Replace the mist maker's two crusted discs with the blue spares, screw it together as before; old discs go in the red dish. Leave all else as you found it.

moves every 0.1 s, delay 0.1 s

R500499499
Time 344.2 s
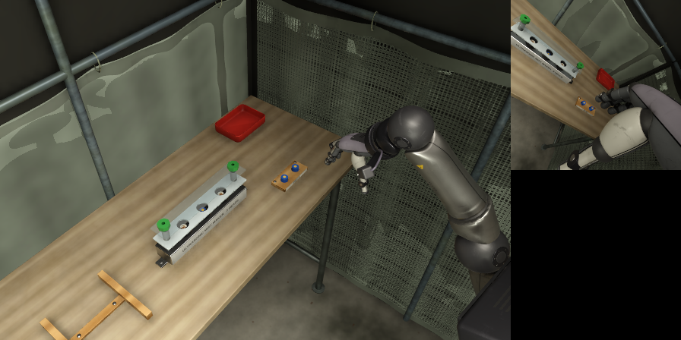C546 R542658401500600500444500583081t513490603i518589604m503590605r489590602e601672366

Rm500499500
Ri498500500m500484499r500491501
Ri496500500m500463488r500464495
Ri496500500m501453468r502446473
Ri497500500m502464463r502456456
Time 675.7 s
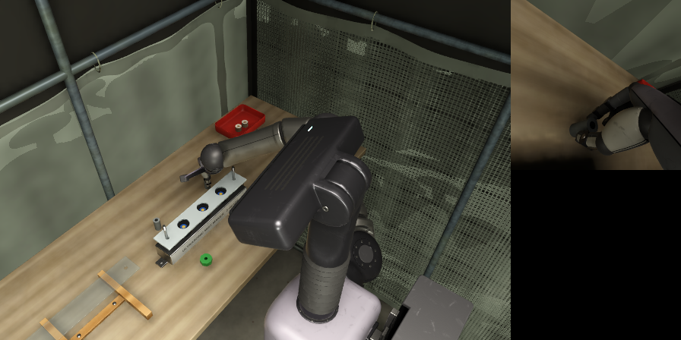C546 R463738475500600500472500596007t512525605i513552606m505536563r492534556e538663438

R500495499500499500500t501509497i501491497r500500497
R500483499500496500500t501509498m500500497
R504466497500491500500r500500498
R512447493500482500500m500500497r500500498
R522433489500473500500e557494495
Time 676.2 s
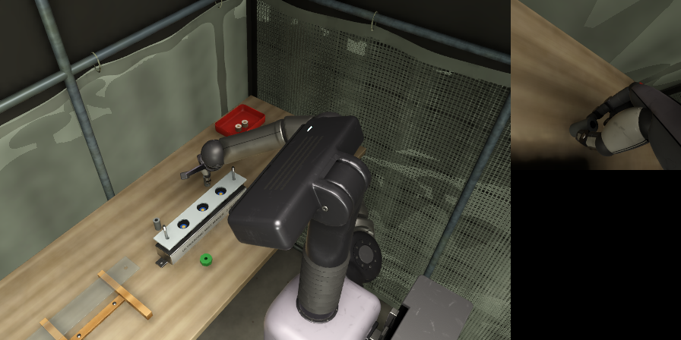C546 R463733475500600500468500595006t513526604i513551605m505537559r492534553e540661438

R534430483500467500500m500500497r500500498
R542435479500466500500
R543449478500469500500m500500498r500500498
R537465480500475500500m500500498r500500498e549533495
R526484485500484500500e531531498
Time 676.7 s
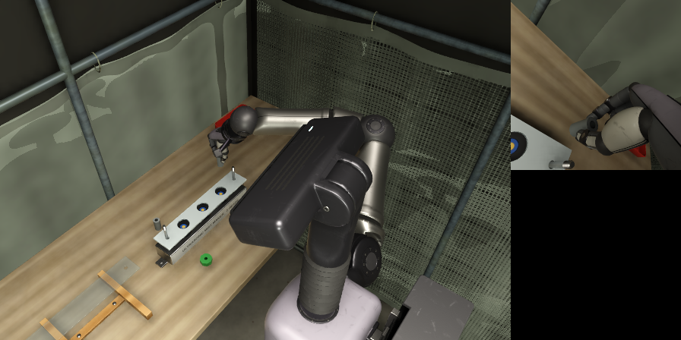C546 R476708469500600500433500574006t513526605i513551605m506537555r492534550e565663434

R516497491500491500500e518523499
R507502496m500501499r500501499e508513500
hold
hold
R500500499
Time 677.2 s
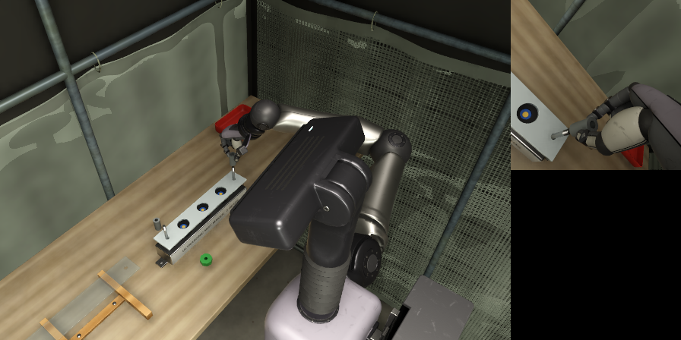C546 R483704465499600500422499563006t513526605i513551605m506538553r492535548e574672434

Rr500501499
R500500499
R500501499
R499503499
R499505500
R499506500
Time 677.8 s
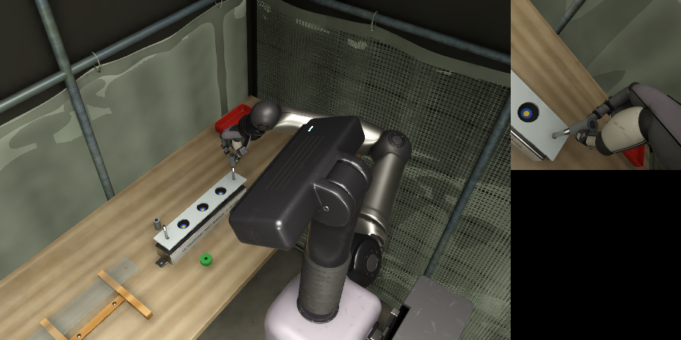C546 R483705465500600500422500563006t513526605i513551605m506538553r492536547e574672434

R500506500
R500507499
R500507499
R499507499
R499507499
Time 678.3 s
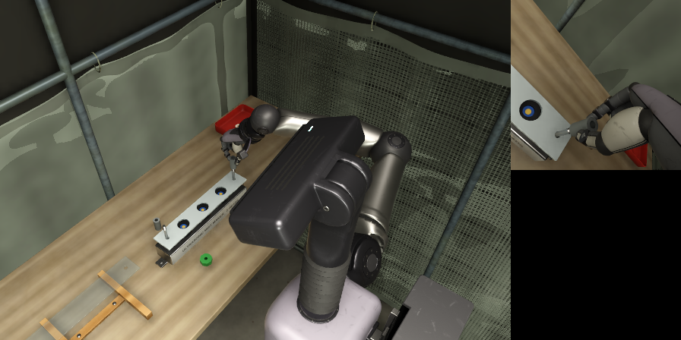C546 R483708466500600500422500563006t513526605i513551605m506538553r492536547e574673434

R499506499
R500506499
R500506499
R500507499
R500507499
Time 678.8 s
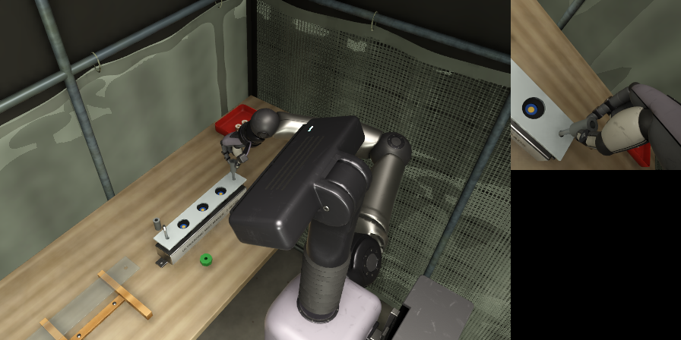C546 R483711466499600500422500563006t513526605i513551605m506538553r492536547e575674434

R500507499
R499507499
R499507499
R499507499
R500507499
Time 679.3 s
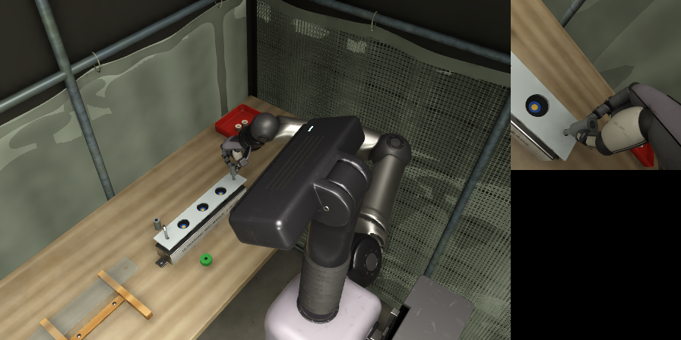C546 R483714466500600500422500563006t513526605i513551605m506538553r492536547e575675434

R500507499
R500506499
R499506499
R499506499
R500507499
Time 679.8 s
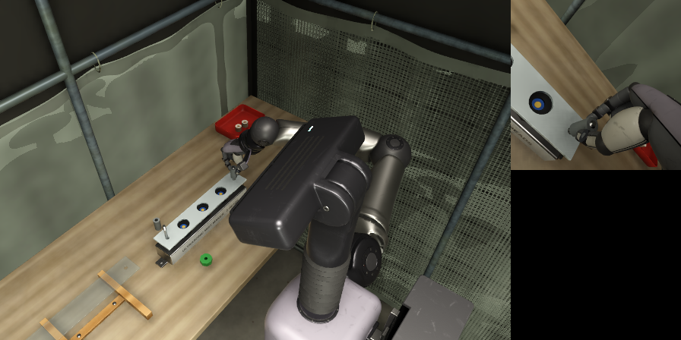C546 R483717466500600500422500563006t513526605i513551605m506538553r492536547e575676434

R500507499
R500507499
R499505499
hold
hold
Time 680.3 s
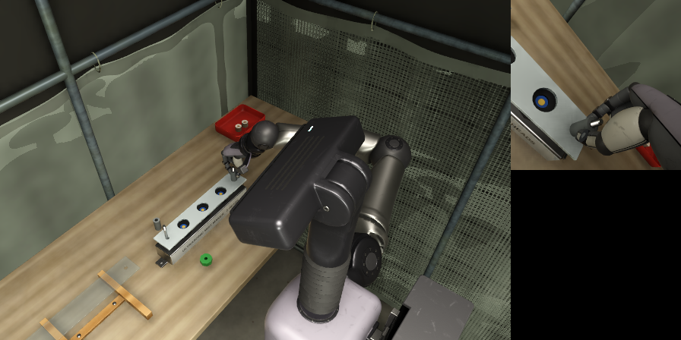C546 R483720466499600500422499563006t513526605i513551605m506538553r492536547e575677434

R500501499t500508498i501492498
Rt500503499i501497499
Rt500499500i500501500
Rt500498500i500502500
Rt500497500i499503500
Rt500496500i499504500
Rt500494500i500506500m500500502r500499503
Ri500505500m500499505r500498505
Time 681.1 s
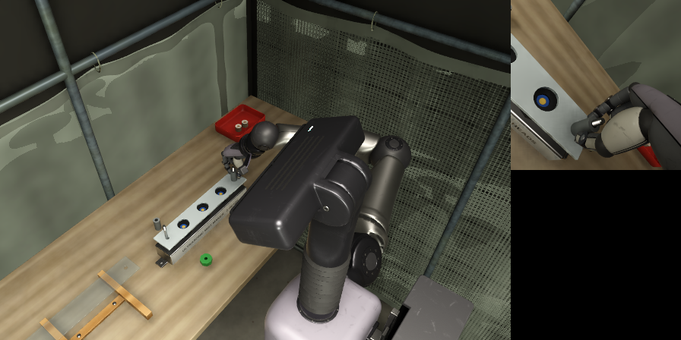C546 R483720465500600500422500563011t513523605i513555605m506538553r492536547e575677434

Rm500500505r500498505
Rm500500505r500499505
Rm500500504r500500504
R499491499m500499503
R499480499m500499503
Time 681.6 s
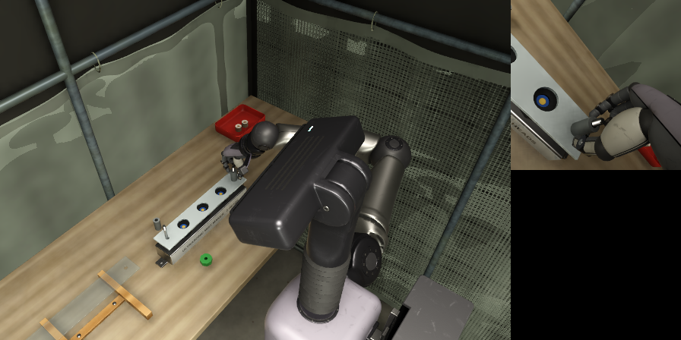C546 R483720466500600500422500563018t513518605i513560605m506537560r492533554e575677434

R497470498500499500500
R493467495500498499500
R479476487500492500500
R463492478500485500500
R448509470500477500500e461475507
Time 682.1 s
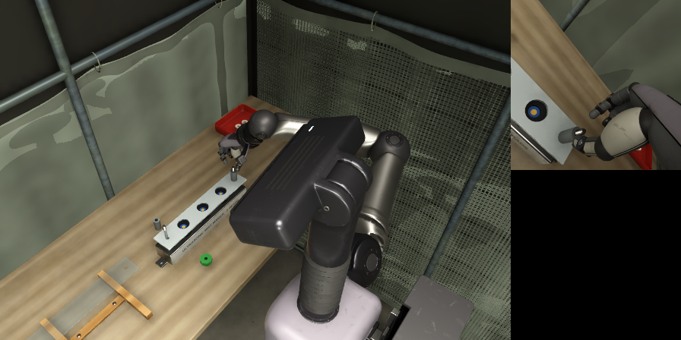C546 R481710464500600500421500561017t513518605i513560605m506536562r492534555e573672434

R439520466500473500500e451478508
R435527464500470500500e443486509
R434530462500469500500
R434530462500469501500
R435530462500470501500
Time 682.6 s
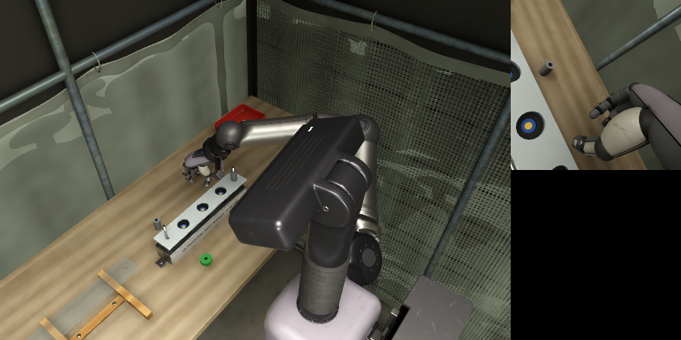C546 R457718452501600500404501528018t513518605i513560605m506536563r492534555e553663438

R442527466500474501500
R451523471500479501500
R465516479500486501500
R476510485500492501500
R487505491
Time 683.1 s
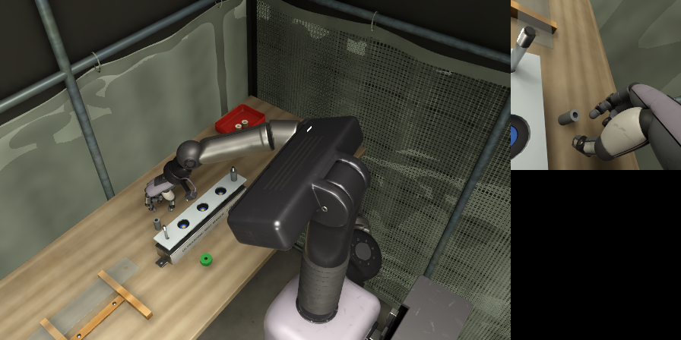C546 R435728440501600500400501494018t513518605i513560605m506536563r492534555e530667438

hold
hold
hold
R500509499e499508502
R500519499
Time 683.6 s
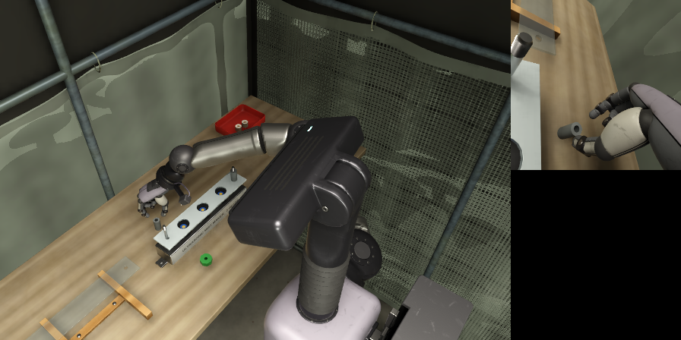C546 R431730438500600500400500491018t513518605i513560605m506536563r492534555e526668438

R500523499
R500520499
R500512498
hold
hold
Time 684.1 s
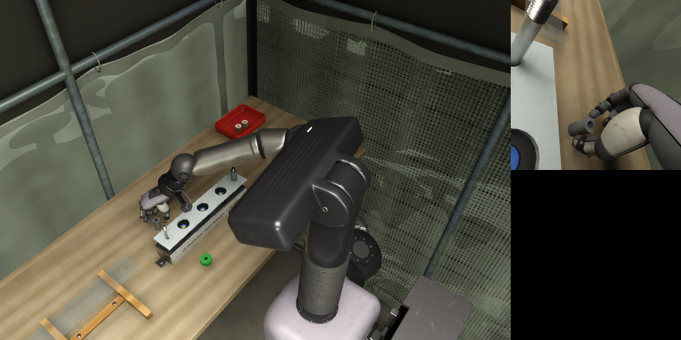C546 R431737438500600500400500491018t513518605i513560605m506536563r492534555e525671438

hold
hold
Rt500505500i500495500
hold
Rt500505500i500495500
Rt499505500i500494500
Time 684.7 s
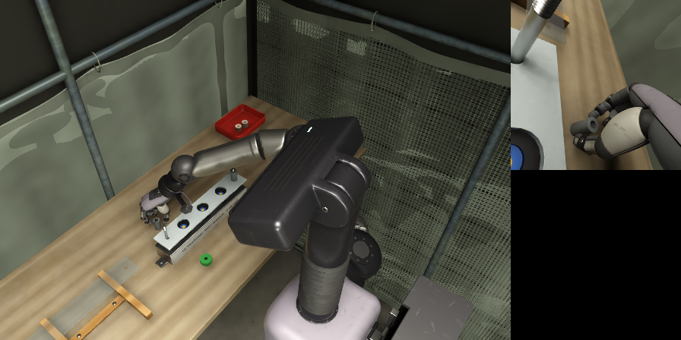C546 R431738438500600500400500491013t513521605i513557605m506536563r492534555e525671438

Rt500504500i501495500
Rt500504500i501494500
Rt500502499i500497499
Rt501506498i501493498m500500498r500500499
Rt501509497i501491497m500500497r500500497
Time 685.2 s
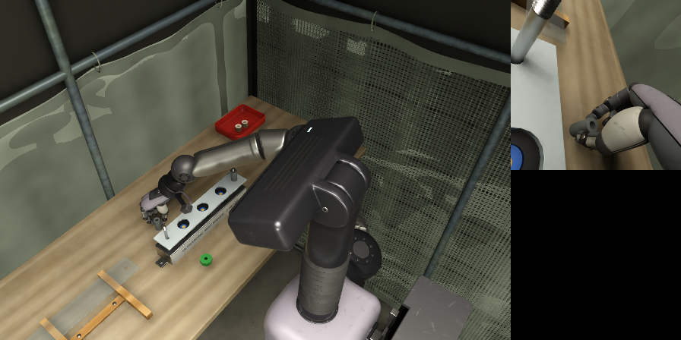C546 R431738438500600500400500491007t513525605i513552606m506536563r492534555e525671438

hold
R500494499500501500500t500509498m500500497
R500484498500503500500m500500497r500500498
R502468495500510500500r500500498
R505452490500520500500m500500497r500500498e509460488
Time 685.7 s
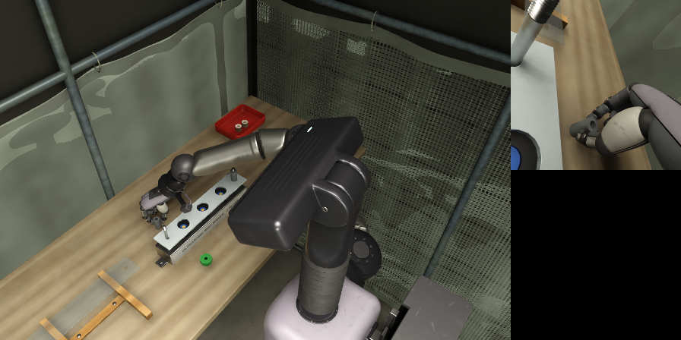C546 R431736438500600500400500492006t513526604i513551605m506536558r492534552e525670438

R509442481500530500500e511446480
R514439472500536500500m500500497r500500498e512439472
R519442464500538500500e511440466
R522448460500538500500e510445462
R522459461500534500500m500501498r500501499e508455464
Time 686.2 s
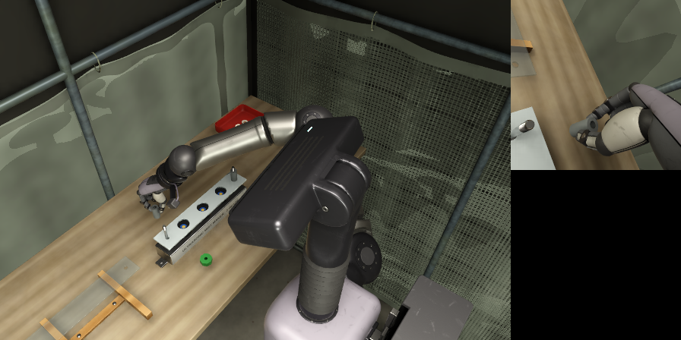C546 R435715430500600500405500530006t513526604i513551605m506537555r492534549e529650430

R519471465500527500500e504466469
R514485473500519500500e501478478
R508497482500511500500r500501499
R504503490
hold
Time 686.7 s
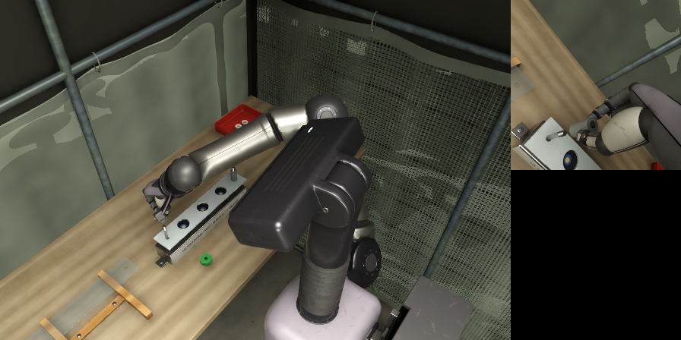C546 R442704417500600500421500562006t513526604i513551605m506538553r492535548e531636418

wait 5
R499500499
hold
hold
R500501499
R500503499
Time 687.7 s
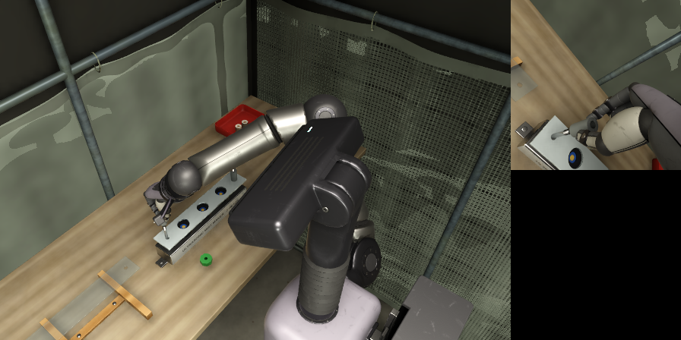C546 R442705416500600500422500563006t513526604i513551605m506538553r492536547e531636418

R499504499
R499505499
R499506499
R499506499
R500507499
